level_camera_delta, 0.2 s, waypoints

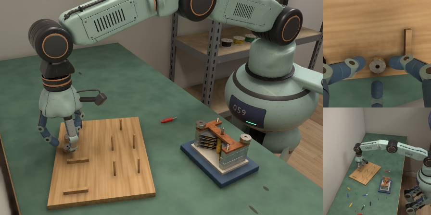R -215 453 582, 0 100 0, -42 0 -91, 38, tips 0 -27 147, 24 14 147, -23 13 147. Base. Camera 497, 2 52 86, 100 -3 0

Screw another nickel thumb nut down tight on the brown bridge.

R500514499500500500501t500500500i500500500m500500500 B500500500
